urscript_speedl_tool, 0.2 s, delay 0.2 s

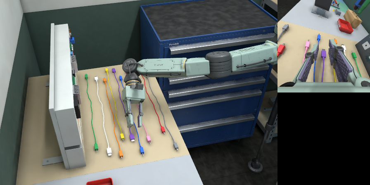R -38 850 882, 4 45 -89, -93 -32 -21, 27. Base. Camera 914, -2 62 78, 100 3 0

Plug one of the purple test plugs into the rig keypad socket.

speedl(in_tool([-0.070, -0.004, 0.047, -0.03, 0.02, 0.04]), a=5)
rq_move(197)
set_base([0.000, 0.000, 0.00])
